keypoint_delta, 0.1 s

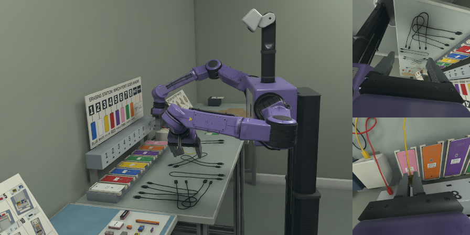R -129 546 1969, -9 100 3, -30 0 -96, 13. L 20 450 1247, 17 82 55, -96 0 29, 84. Base. Camera 691, -1 24 97, 100 5 0

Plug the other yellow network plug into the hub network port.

R487501503494500488502500512 L500500500 B500500500
